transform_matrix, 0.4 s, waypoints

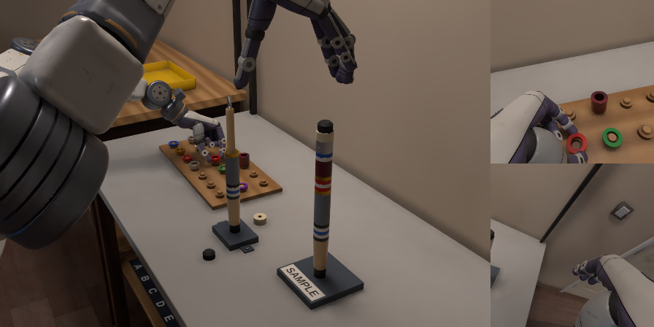R 557 -188 1226, 0 0 -100, 100 0 0, 96, tips 15 -12 123, 21 106 124, 4 106 125, -13 107 122, -28 104 102. L 550 546 781, 19 -46 -87, -93 -38 0, 12, tips 15 -27 124, 15 -64 125, 7 -44 72, -10 -40 64, -21 -39 58. Base. Camera 386 -806 1424, 16 88 -44, 98 -19 -3
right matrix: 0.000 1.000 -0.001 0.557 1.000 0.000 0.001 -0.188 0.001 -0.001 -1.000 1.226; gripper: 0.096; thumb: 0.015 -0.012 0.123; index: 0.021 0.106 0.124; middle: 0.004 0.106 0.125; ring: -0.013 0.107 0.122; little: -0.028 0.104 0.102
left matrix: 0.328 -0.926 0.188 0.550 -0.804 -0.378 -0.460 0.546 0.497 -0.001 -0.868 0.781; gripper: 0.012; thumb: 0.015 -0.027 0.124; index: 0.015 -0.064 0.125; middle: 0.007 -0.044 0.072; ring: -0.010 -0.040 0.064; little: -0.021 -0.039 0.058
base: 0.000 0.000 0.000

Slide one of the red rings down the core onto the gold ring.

right matrix: 0.000 1.000 -0.001 0.556 1.000 0.000 0.001 -0.188 0.001 -0.001 -1.000 1.226
left matrix: 0.335 -0.922 0.193 0.548 -0.801 -0.386 -0.458 0.492 0.497 -0.001 -0.868 0.852; gripper: 0.000; thumb: 0.017 -0.044 0.120; index: 0.017 -0.050 0.121; middle: 0.007 -0.044 0.067; ring: -0.010 -0.040 0.060; little: -0.020 -0.040 0.055
